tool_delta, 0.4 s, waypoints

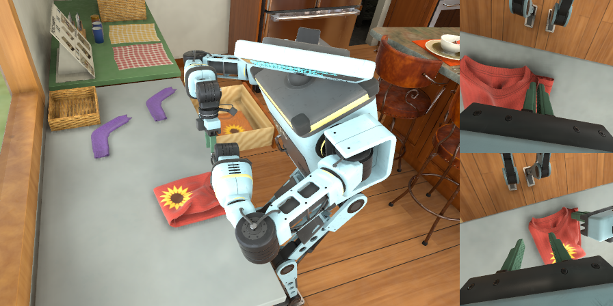R -23 806 958, 8 97 -24, 31 -26 -91, 49. L 27 901 799, -1 100 2, 32 2 -95, 4. Base. Camera 1741, 4 65 76, 100 -5 0

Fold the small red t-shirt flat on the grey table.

R500500500 L498515497529500500502 B500500500
